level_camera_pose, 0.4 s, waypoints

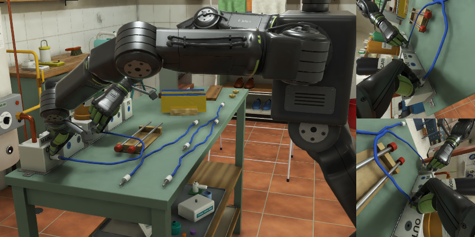R -264 420 1261, -48 87 15, -31 0 -95, 0, tips 19 35 125, 17 52 126, 6 44 71, -9 40 63, -21 39 57. L -352 415 1057, -53 82 19, -33 1 -94, 0, tips 17 -41 122, 17 -50 124, 6 -45 64, -10 -43 57, -21 -41 51. Base. Camera 474, 0 29 96, 100 1 0
R434605565452587515469500405000t500500500i500500500m500500500r500500500l500500500 L412604514447582519467501406000t500500500i500500500m500500500r500500500l500500500 B500500500

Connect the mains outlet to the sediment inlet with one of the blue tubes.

R432605567451586516468500405000t497511496i501492497l501500500 L411605514446582518467500405000t498497500i500502499m500501508r500502508l500502507
